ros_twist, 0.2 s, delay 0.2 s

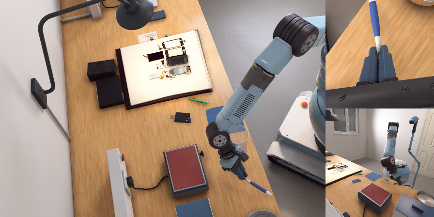R 283 758 822, -55 10 -83, 2 99 11, 6. Camera 59 1339 2251, 39 -40 -83, -83 -55 -13

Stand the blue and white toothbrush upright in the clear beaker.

twist: {linear: {x: 0.029, y: -0.023, z: 0.188}, angular: {x: 0.53, y: -0.77, z: 0.59}}
gripper: {position: 0.000}
